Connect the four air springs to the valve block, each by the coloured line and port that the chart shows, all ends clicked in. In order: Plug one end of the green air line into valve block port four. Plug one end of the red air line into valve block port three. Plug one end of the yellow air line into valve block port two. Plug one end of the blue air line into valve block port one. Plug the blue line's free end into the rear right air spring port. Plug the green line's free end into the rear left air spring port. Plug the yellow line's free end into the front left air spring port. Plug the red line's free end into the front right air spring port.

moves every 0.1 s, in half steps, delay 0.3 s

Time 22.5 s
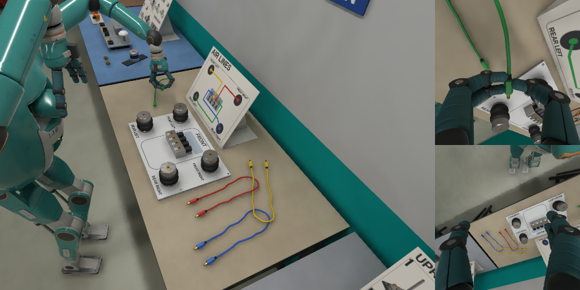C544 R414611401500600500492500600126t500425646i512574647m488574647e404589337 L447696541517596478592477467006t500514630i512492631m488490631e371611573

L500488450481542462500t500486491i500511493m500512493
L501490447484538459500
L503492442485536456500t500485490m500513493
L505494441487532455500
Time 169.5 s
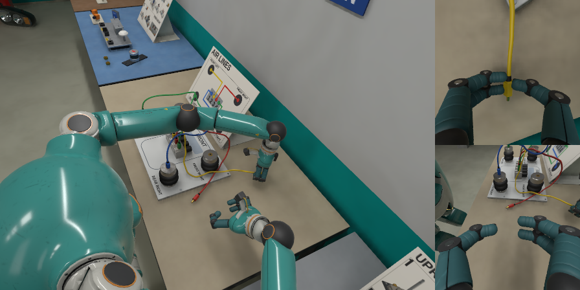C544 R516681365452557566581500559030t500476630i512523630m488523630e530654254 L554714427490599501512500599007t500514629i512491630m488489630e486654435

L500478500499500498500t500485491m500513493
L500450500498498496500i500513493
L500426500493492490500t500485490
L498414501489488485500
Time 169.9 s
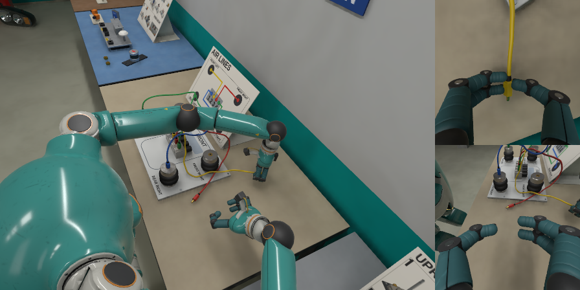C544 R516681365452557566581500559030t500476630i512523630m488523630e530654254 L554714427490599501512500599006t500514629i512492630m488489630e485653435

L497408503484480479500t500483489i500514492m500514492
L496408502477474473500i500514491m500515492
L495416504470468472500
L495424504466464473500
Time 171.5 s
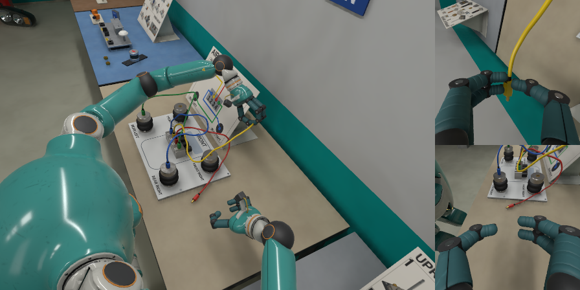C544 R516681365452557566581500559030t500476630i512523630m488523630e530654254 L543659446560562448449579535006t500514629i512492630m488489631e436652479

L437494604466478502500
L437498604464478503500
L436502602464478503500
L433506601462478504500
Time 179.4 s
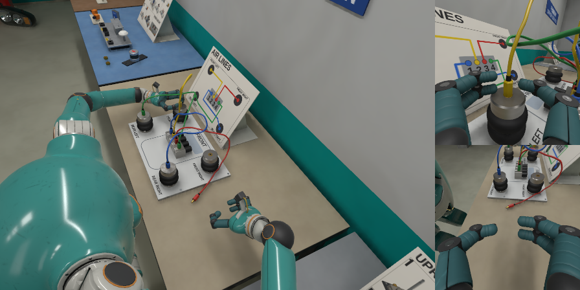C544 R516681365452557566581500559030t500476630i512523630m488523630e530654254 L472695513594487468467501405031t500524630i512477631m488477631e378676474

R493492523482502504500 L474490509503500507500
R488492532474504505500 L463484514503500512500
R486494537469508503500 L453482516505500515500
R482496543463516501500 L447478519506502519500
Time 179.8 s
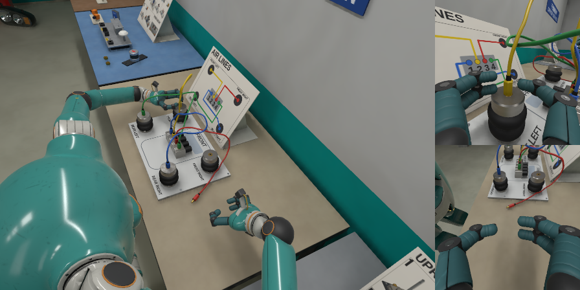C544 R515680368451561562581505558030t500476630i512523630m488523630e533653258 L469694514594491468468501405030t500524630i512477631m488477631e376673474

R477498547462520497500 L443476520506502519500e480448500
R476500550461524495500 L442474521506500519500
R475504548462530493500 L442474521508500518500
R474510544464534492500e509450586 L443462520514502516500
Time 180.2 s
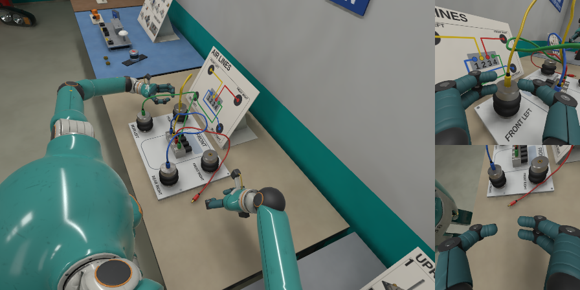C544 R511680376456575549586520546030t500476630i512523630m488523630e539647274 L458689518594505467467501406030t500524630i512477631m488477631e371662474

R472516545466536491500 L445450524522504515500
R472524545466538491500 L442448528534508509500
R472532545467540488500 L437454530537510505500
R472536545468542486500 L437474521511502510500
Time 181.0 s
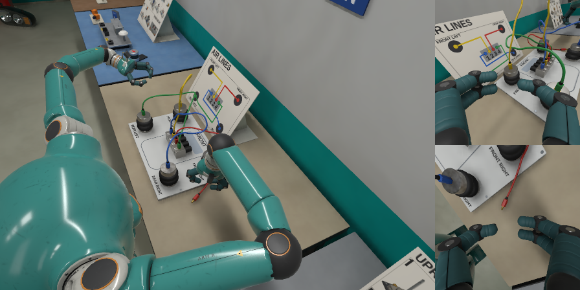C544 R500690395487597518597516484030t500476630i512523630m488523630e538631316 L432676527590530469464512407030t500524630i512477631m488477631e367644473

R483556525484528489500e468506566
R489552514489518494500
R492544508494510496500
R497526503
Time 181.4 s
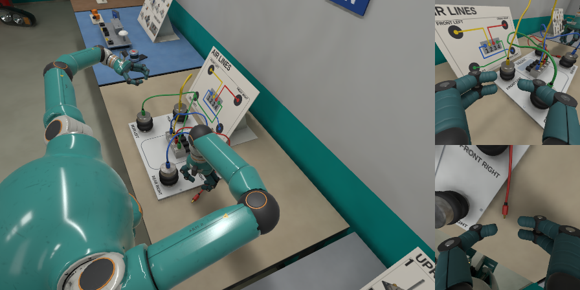C544 R495702402498600503590503457030t500476630i512523630m488523630e530632335 L430677527590531469467500406030t500524630i512477631m488477631e368644473

hold
R500500500
hold
R500504500
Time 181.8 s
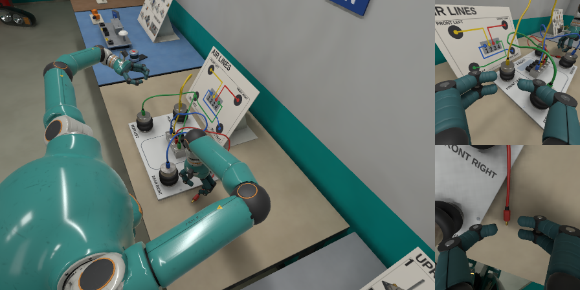C544 R494708403500600500588500453030t500476630i512523630m488523630e528635339 L430677527590531469467501406030t500524630i512477631m488477631e368644473

R502520504500504500500
R502536505500508500500
R502548505500510500500
R502550504500508500500
R501544502500504500500
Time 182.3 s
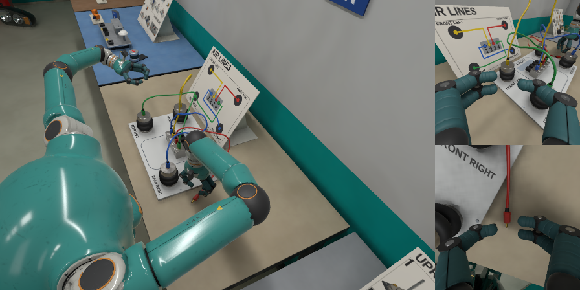C544 R495712404500600500587500451030t500476630i512523630m488523630e528637340 L430677527590531469467501406030t500524630i512477631m488477631e368644473

R501532502
R500522500
R500514500
hold
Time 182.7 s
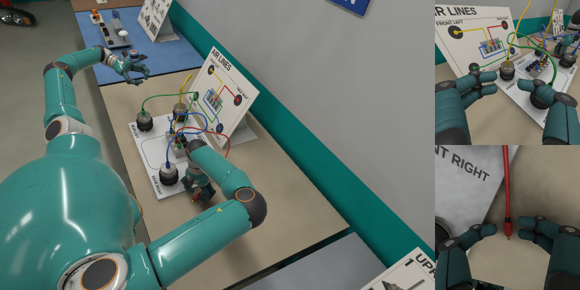C544 R495721404500600499585500447030t500476630i512523630m488523630e528643341 L431677527590531469467501406030t500524630i512477631m488477631e368644473

Rt500499501
hold
hold
R501508497
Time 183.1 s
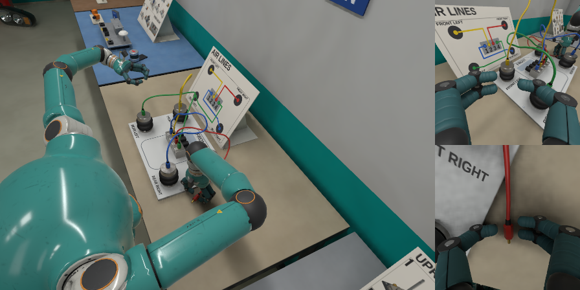C544 R495722405499600501585502448030t500477629i512523630m488523630e528644341 L430677527590531469467501406030t500524630i512477631m488477631e368644473

R503504497t500499502
Rt500499502
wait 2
Rt500506500i500495500m500496500
hold
Ri500495500m500496500
Ri500495500m500496500
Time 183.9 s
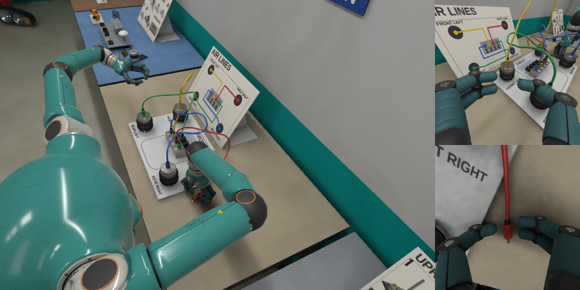C544 R495722404499600501585501447030t500476630i512522631m488523630e528644340 L430677527590531469467501406030t500524630i512477631m488477631e368644473

Rt500504499i500495500m500496500
Rt500504499i500495500m500496500
Rt500504499i500495500m500496500
R502504499t500504500i500495500m500496500
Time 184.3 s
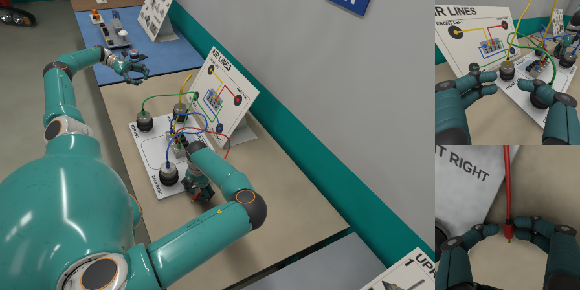C544 R495722404499600501585501448020t500480630i512516631m488518630e528643341 L430677527590531469467501406030t500524630i512477631m488477631e368644473

Ri500495500m500496500
Rt500503500i500495500m500496500
Rt500504500i500495500m500496500
Rt500500499i500500499m500500501
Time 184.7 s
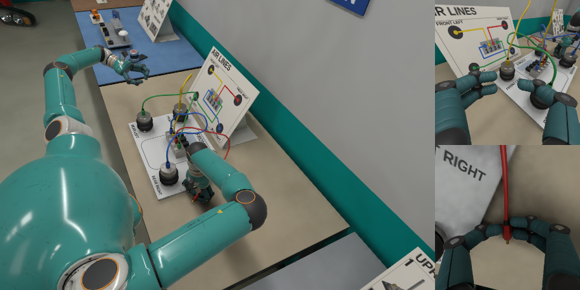C544 R495722404500600500585500447010t500484629i512510631m488513630e528644341 L431677527590531469467501406030t500524630i512477631m488477631e368644473

Rt500504498i500497498m500497499
Ri500496498
hold
hold
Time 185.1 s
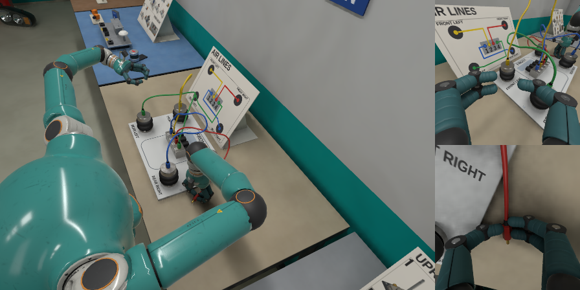C544 R495722404500600500585500447007t500486629i512508630m488512631e528644341 L430677527590531469467501406030t500524630i512477631m488477631e368644473

Rt500504498i500496498m500496498
Rt500505498
R500498500
R500494500t500506497i500495498m500495498
R500486500t500507496i500494497m500494497
R500476500
R500470500e499474498
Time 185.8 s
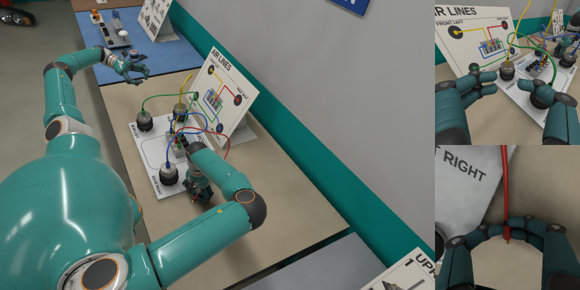C544 R495722404500600500585500447007t500486630i512508631m488512631e528643341 L430677527590531469467501406030t500524630i512477631m488477631e368644473

R500468500t500508495i500493496m500493497
R500476500
R500488500t500509494i500492495m500492496
hold
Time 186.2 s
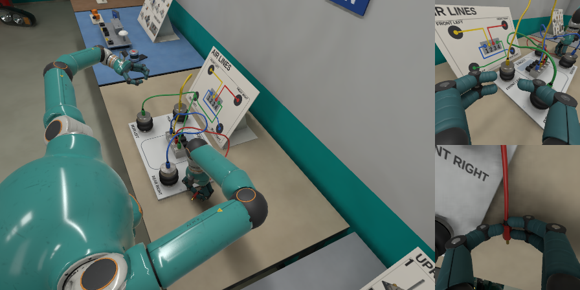C544 R495717404500600500585500447007t500486630i512508631m488511631e528639340 L430677527590531469467501406030t500524630i512477631m488477631e368644473

Rt500511494i500491495
hold
R501486502503502501500t500512493i500490495m500491495
R502462504505504502500
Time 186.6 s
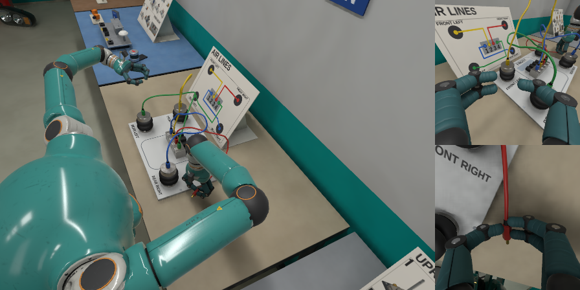C544 R495714404500600500585500447007t500486630i512508631m488511631e528638340 L431677527590531469467501406030t500524630i512477631m488477631e368644473

R508442508514504502500t500513492i500489494m500489495
R516434517524504505500
R519436524533502505500t500514491i500488493m500489494
R522442530539500505500
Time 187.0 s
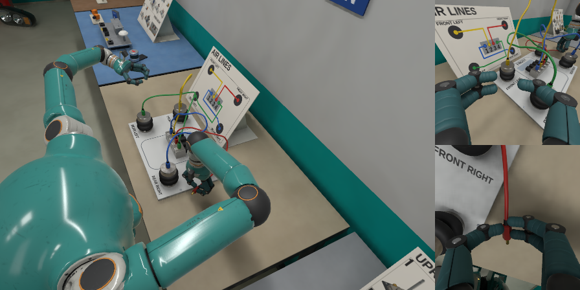C544 R496707405499600505584504446006t500486630i512508631m488511631e530635337 L430677527590531469467501406030t500524630i512477631m488477631e368644473

R523450533543496503500t500515490i500487492m500488493
R524454535546490500500
R523460533546488495500t500516489i500486491m500487492e521508447
R521464532547486492500e518512451
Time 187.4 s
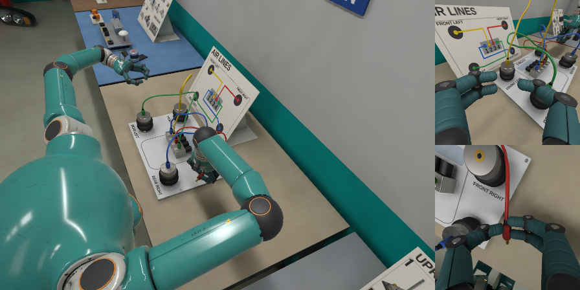C544 R500694412495595532584521449006t500486630i512508631m488511631e535633326 L430677527590531469467501406030t500524630i512477631m488477631e368644473

R517466534548482490500e516522456
R518470536546480486500t500517488i500485491m500486492
R515476535547478484500
R513480534548474481500t500518487i500485490m500485491
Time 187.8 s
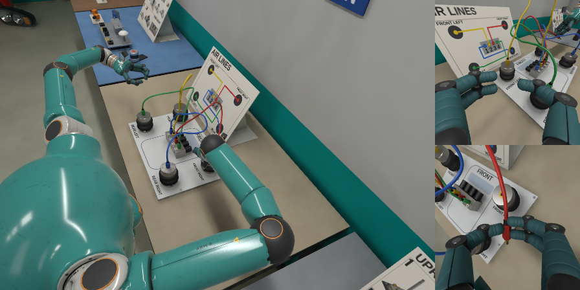C544 R504685420494578562589532468006t500486630i512508631m488511631e538636316 L430677527590531469467501406030t500524630i512477631m488477631e368644473

R510486533547472477500
R508490534545470478500
R506498533543468479500
R505502531543466479500
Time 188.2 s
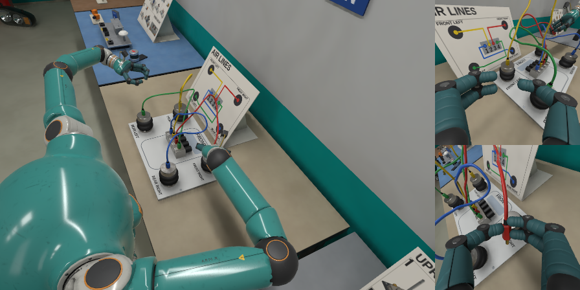C544 R507680428490553584597525496006t500486630i512507632m488511631e541645310 L430677527590531469467501406030t500524630i512477631m488477631e368644473

R501504528539466480500
R500502524537468486500
R499500518534468492500e493470534
R499502513529468496500e491482539
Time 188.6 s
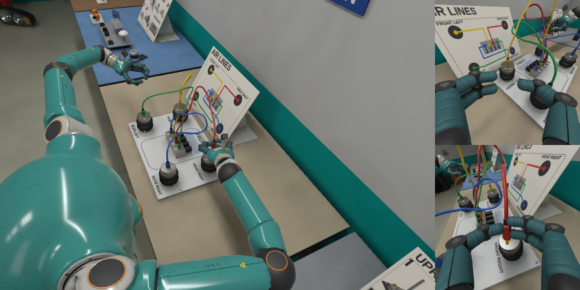C544 R507679435474528592597507525006t500486630i512507631m488511631e541650310 L431677527590531469467501406030t500524630i512477631m488477631e368644473

R498510510525470502500e489498544
R496522511519474509500e487518545
R493528510512478512500e486530543
R492532508507482510500
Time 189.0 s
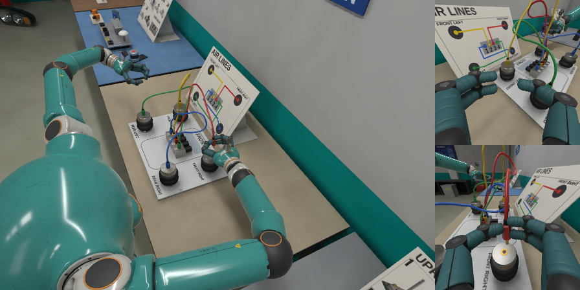C544 R507680438454509588588496547006t500486630i512507631m488511631e539646318 L431677527590531469467501406030t500524630i512477631m488477631e368644473

R494526507504488509500
R496514506 L500500500
hold
R500500500500500500500
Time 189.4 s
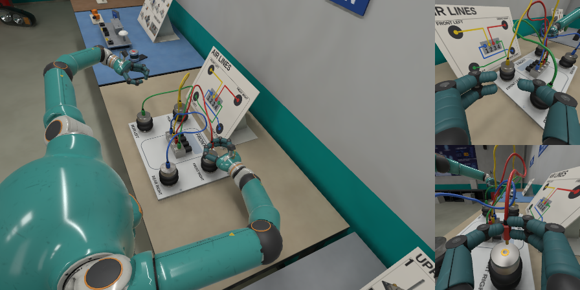C544 R506686440442499581581499558006t500486630i512507631m488510631e536652326 L431677527590531469467501406030t500524630i512477631m488477631e368644473

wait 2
R499508494503500501500
R499514487505500502500
R498514490505500502500
R498510496
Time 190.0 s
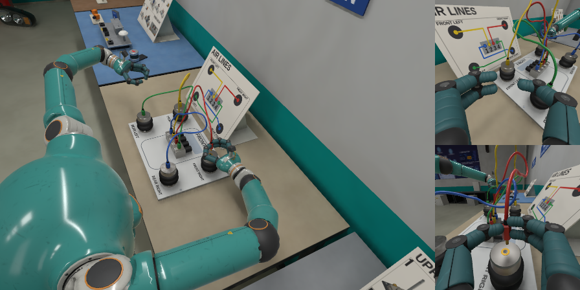C544 R505687440442498581581500558006t500486630i512507631m488511631e535653327 L430677527590531469467501406030t500524630i512477631m488477631e368644473

R500510500
R500510500
R500514500
R500514500
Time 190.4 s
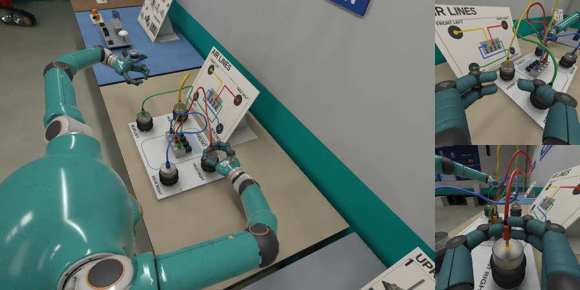C544 R505689438442495581581499558006t500486630i512507631m488510631e536657326 L431677527590531469467501406030t500524630i512477631m488477631e368644473

R500512500
hold
hold
R499510498
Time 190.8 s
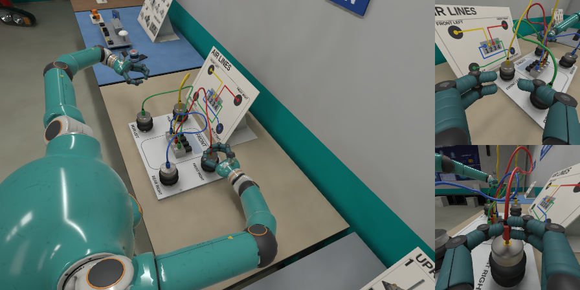C544 R505691438442495581581499558006t500486630i512507631m488511631e535658326 L430677527590531469467501406030t500524630i512477631m488477631e368644473

R500516500
R500518500
R499516498
hold
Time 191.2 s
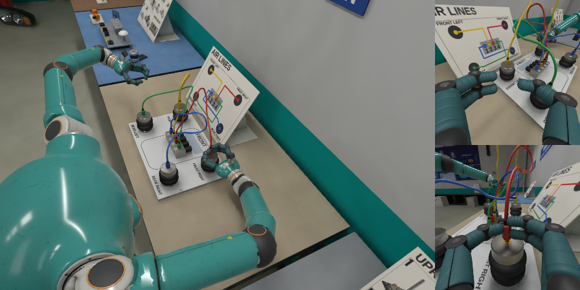C544 R505692439442495581581499558006t500486630i512507631m488511631e535659326 L430677527590531469467501406030t500524630i512477631m488477631e368644473

hold
R500514500
R500518500
R499522498
hold
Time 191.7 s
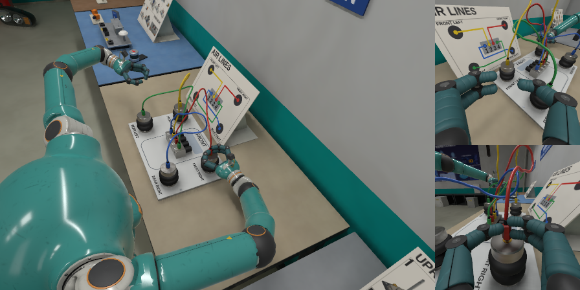C544 R505693439442495581581499558006t500486630i512507631m488511631e535660327 L430677527590531469467501406030t500524630i512477631m488477631e368644473

R500520500
hold
hold
hold
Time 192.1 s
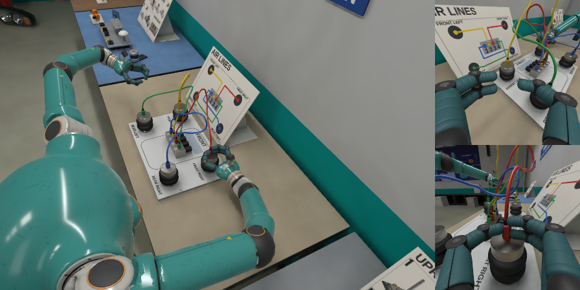C544 R505694439442495581581498558006t500486630i512507631m488511631e534660327 L430677527590531469467501406030t500524630i512477631m488477631e368644473

R500518500
R500520500
R500522500497500499500
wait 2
R500510500
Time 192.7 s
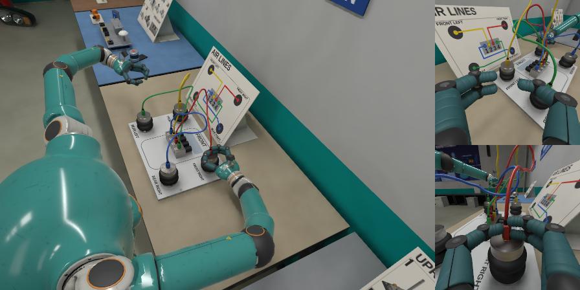C544 R505694439442494581581498558006t500486630i512507631m488510631e534661327 L430677527590531469467501406030t500524630i512477631m488477631e368644473

R500500500
R500498500
hold
hold
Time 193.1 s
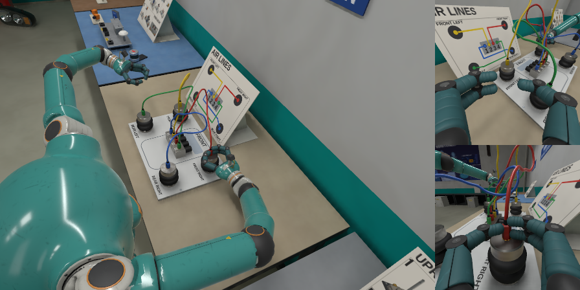C544 R505694439441495581581499559006t500486630i512507631m488510631e535660327 L430677527590531469467501406030t500524630i512477631m488477631e368644473

hold
hold
R500496500
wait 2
Rt500516489i500488491m500488492
Rt500504495i500500497m500499497
Rt500491499i500511499m500512500
Rt500485499i500516499m500513499
Rt500483501i500520501m500517501
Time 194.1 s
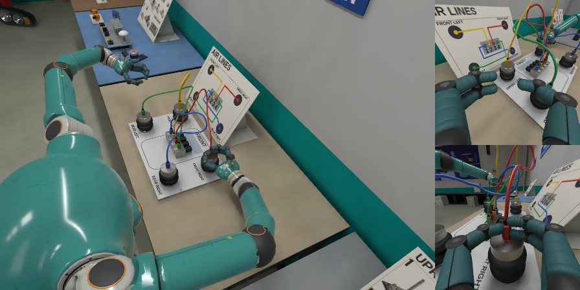C544 R505694439441496581581499559006t500486630i512508631m488511631e535660327 L431677527590531469467501406030t500524630i512477631m488477631e368644473

Rt500490500i500513500m500510500
Rt500497500i500507500
Rm500502500
hold
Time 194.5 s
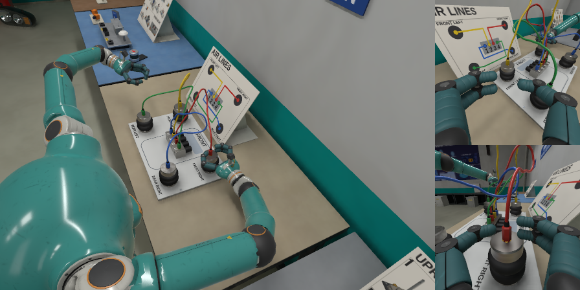C544 R505693439441496581581499559038t500471629i512526631m488526630e535659327 L431677527590531469467501406030t500524630i512477631m488477631e368644473

hold
R503500497
R508494488497500499500
R517488475497500497500
R528480464494500496500
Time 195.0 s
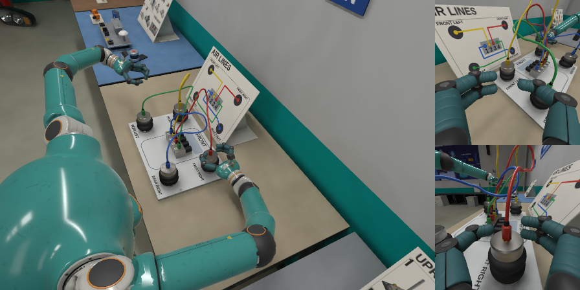C544 R505693438442496581581499558040t500471629i512528630m488528630e535659326 L431677527590531469467501406030t500524630i512477631m488477631e368644473

R536476452490500493500
R542470442490500491500
R546468436490500491500
R549464433488500492500
